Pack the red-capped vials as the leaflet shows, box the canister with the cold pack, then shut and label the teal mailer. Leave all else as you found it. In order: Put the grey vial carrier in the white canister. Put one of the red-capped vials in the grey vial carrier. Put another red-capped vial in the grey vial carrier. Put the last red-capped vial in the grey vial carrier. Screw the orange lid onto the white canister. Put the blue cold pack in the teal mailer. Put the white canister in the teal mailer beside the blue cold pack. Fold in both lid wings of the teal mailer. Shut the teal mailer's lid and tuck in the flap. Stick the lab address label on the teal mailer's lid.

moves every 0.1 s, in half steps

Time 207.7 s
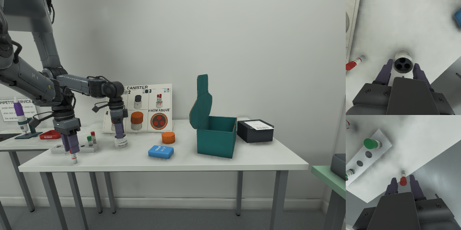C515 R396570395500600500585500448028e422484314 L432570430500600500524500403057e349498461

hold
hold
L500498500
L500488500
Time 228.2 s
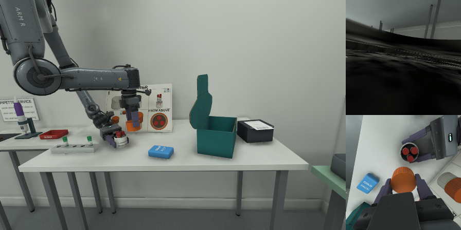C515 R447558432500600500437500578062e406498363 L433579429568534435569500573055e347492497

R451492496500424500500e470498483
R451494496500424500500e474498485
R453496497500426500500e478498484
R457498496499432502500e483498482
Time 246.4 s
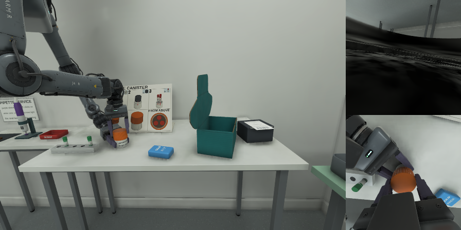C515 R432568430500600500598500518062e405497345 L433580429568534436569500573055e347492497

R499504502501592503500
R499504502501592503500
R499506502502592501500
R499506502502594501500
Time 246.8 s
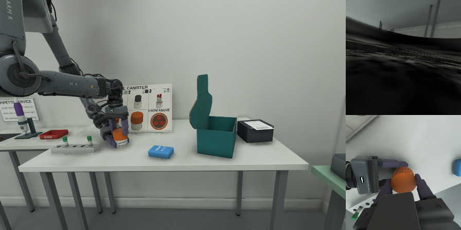C515 R432568430500600500587499450062e404497346 L433580429568534436569500573055e347492497

R499504502502594501500
R499504502502590501500
R499504502502576501500
R499504502502560501500
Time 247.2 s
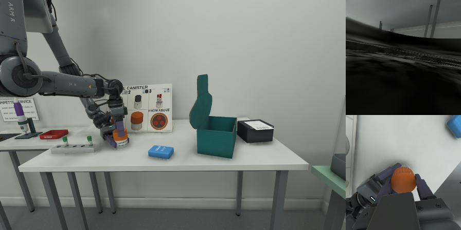C515 R432568430500600499547499412062e402497348 L433580429568534436569500573055e347492497

R499504502502548501500
R499504502502540501500
R500504500502536501500
R500504500502532501500
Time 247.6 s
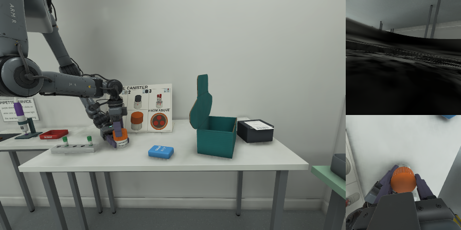C515 R432568430500600499516499401062e401497350 L433580429568534435569500572055e347492497

R500504500502528501500
R500504500502524501500
R502504501503520499500
R500504500503514499500
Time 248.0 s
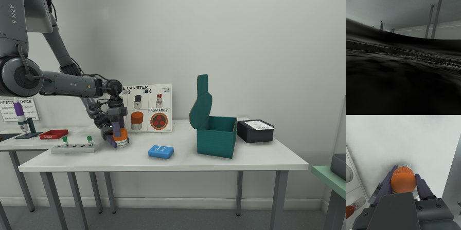C515 R432568430500600500504500400062e401497351 L433579429567534434570500571055e348491497

R500500500500500500500 L498500499500500500500
hold
hold
hold
hold
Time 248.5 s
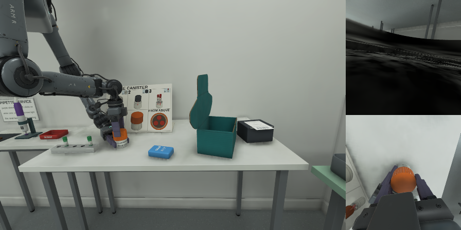C515 R432568430500600499505499400062e401497351 L433579429567534434570500572055e347492497

L500500500500500500517
R500500500
hold
hold
hold
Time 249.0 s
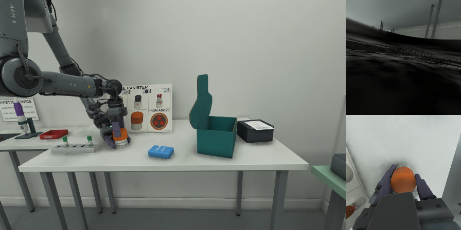C515 R432568430500600500505500400062e401497351 L433579428567534434570500572072e347492497

hold
L501500503500500500508
L494494506
L485486514
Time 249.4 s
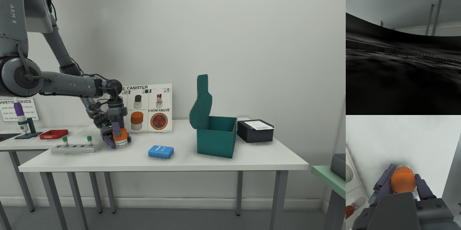C515 R432568430500600500505500400062e401497351 L433579429567534434570500572080e347491498

R499490502500498500500 L470472528499498502500
R499478502500494500500 L457458540501496504500
R500468500500472500500 L457460540495490520500
R500462500500444500500 L468472531487480538500
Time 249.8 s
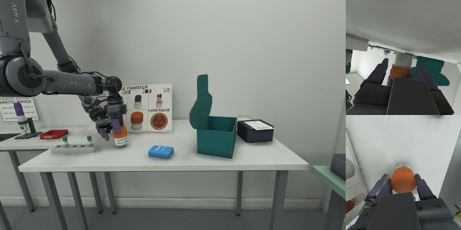C515 R431564430500600500514500401062e405497349 L424571437567538437566506575080e337485508

R502460494500430500500 L478482520482472553500
R497460490500426500500 L485490514479468561500
R487468475500424500500 L485492514479464563500
R479476455500424500500 L485492514481460563500
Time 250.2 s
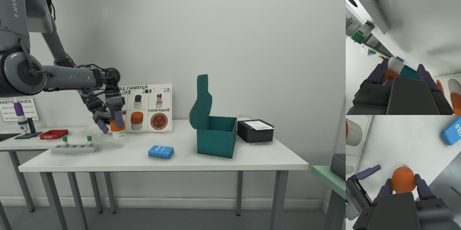C515 R431556429501600500559500420062e409496341 L421569440562555444542537583080e330481513

R474480439499424502500 L485492512483456562500
R472482433500424500500 L485492512486452559500
R472484433500424500500 L484492516489448558500
R472484433498424499500 L484492516492446554500
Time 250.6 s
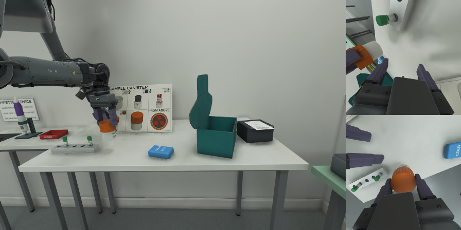C515 R424551413500600500596500473062e404491326 L417567444547577458482555581080e327480514

R472484433500424500500 L484490516495442551500
R472484432500424500500 L485490514496440549500
R471484435500428500500 L483490513499438546500
R475486443500434500500 L484490516504436544500
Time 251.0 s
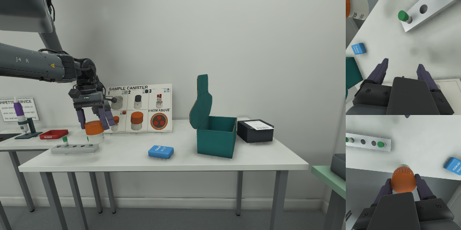C515 R418548398500600500595500530062e400482310 L413564447531591473431541559080e328483510

R481490458500452500500 L484488516507432542500
R488494473500470500500 L482488517508432539500e512544420
R496496486500484500500 L486490516510436533500e509546399
L487490514512438527500e511546373
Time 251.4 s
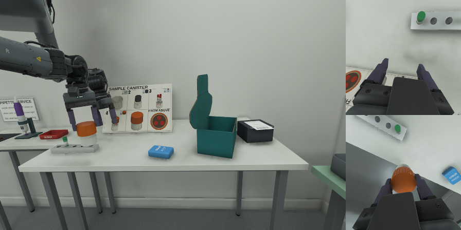C515 R416546392500600501584500554062e398476304 L410561451515598488404517523080e331492494

L491488514511436523506e505542331
L494490519509430518500e486524318
L489492521504426514500e472502366
L488490528501422509500e472492432
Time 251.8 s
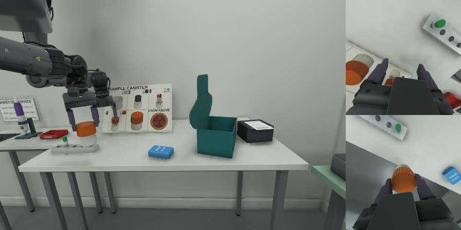C515 R415546391500600500584500555062e398477304 L408559455502600499406501466080e328497460

L498486531501422503500
L504486531502422501500
L503486528500422500500
L503486528500424500500
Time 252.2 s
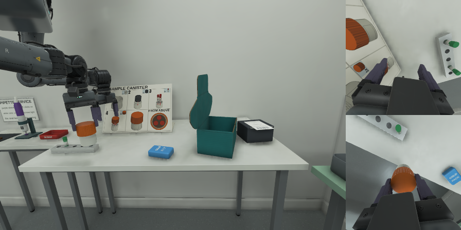C515 R415546392500600501584500555062e398477304 L408555462500600500442500419086e325496455

L501488530500424500500
L503488528500426500500
L502488524500436500500
L502492518500454500500
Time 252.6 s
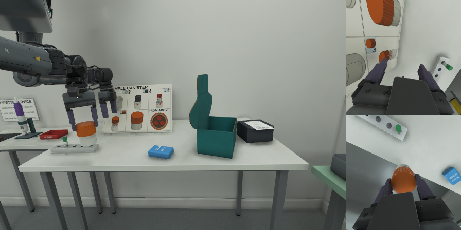C515 R415546392500600501584500555062e398477304 L408553468500600500488500401086e324495452

L501496511500474500500
L499498504503490499500
hold
L499500502500500500500
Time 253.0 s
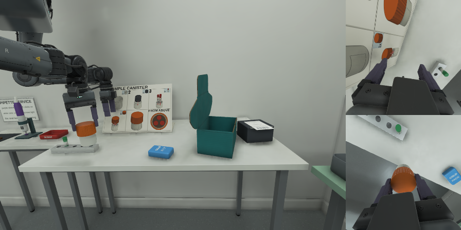C515 R415546392500600501584500555062e398477304 L408552470500600501506501400086e323495453

hold
hold
hold
hold
hold
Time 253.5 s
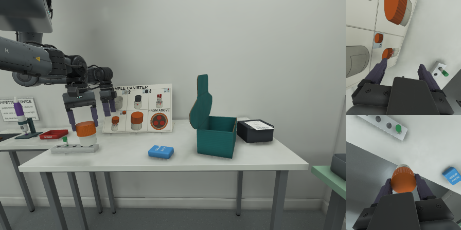C515 R415546392500600501584500555062e398477304 L408552470500600500506500400086e323495452

hold
R500492500e508496501 L500494500e503494497
R500478500e508482501 L500480500e503480497
R502464501e504466501 L503464499e503466497
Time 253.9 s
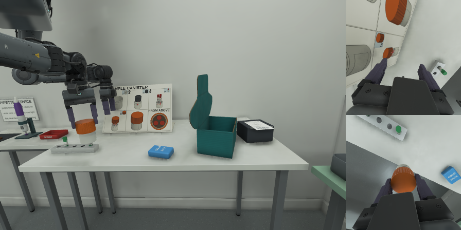C515 R415543392500600501584500555062e399475303 L408549470500600500506500400086e323493451

R500452500e500460500 L500454500e502458494
R500452500e500460500 L500452500e502458494
R501458498e500460500 L500456500e501460496
R500460500e500460500 L500460500e500460500
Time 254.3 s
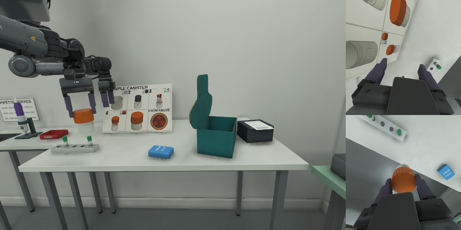C515 R415532392500600501584500555062e399466303 L408538470500600500506500400086e324484450

R500464500e499462502 L500466500e498460506
R500478500e499466504 L500478500e497466514
Re499484504
hold
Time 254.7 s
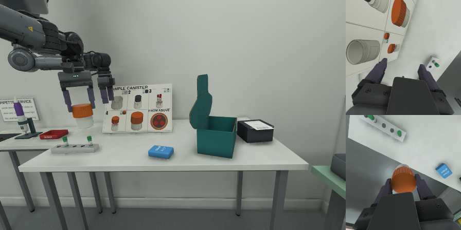C515 R415529392500600501584500555062e399459304 L408535470500600500506500400086e323477452

hold
hold
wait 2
B500496503
B499491507
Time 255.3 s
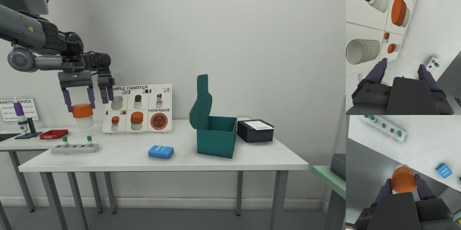C515 R415529392500600501584500555062e399459303 L408535470500600500506500400086e324477451

R501498496 B499487512
B499483515
B498478519
B498474523
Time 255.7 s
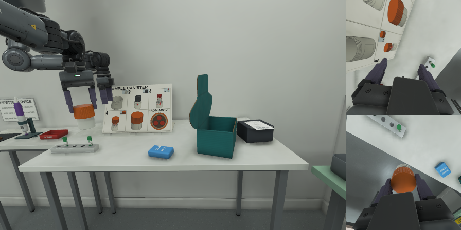C515 R420529387500600501581500559062e408459298 L409535465500600500510500401086e325477442

B498470526
B498465529
B498461533
B498458537
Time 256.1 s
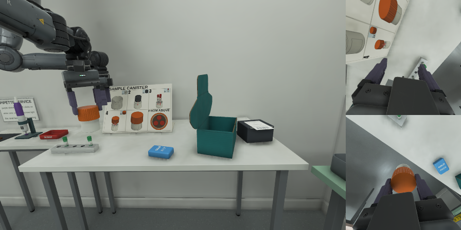C515 R427529380500600501576500565062e425459289 L410535456500600500518500402086e329477425

B497454540
B497451543
B498447545
B498444548
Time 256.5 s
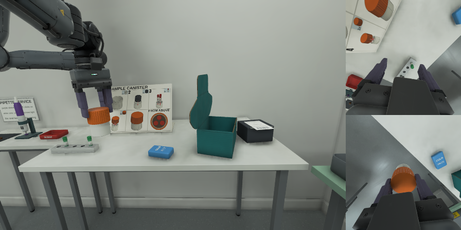C515 R440529369500600500567500574062e451459279 L414535443500600500530500405086e338477401

B497442551
B497439553
B498436555
B498434557
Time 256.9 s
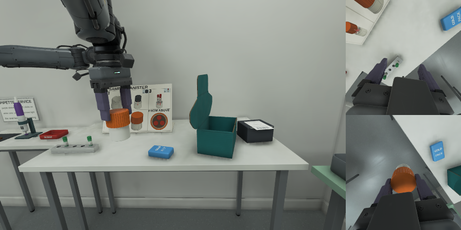C515 R462529357500600500553500585062e485459271 L422535425500600500547500412086e354477373

B498432558
B497431560
B497429562
B498428562
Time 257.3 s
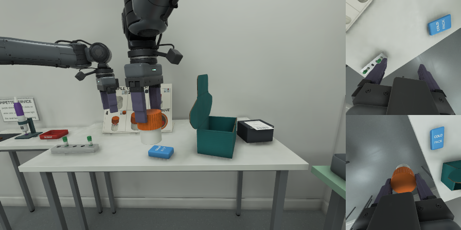C515 R486529349500600500536500593062e524459268 L434535409500600500563500422086e376477345

B498427563
B498427563
B498426564
B498426564
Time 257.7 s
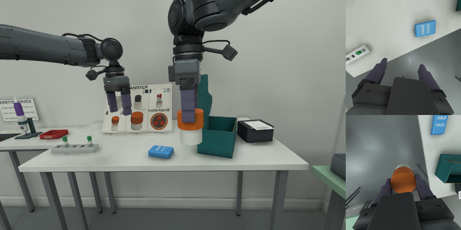C515 R509529346500600500520500598062e565459274 L448535396500600500575500434086e405477320

B497427564
B497428563
B498428562
B498429561
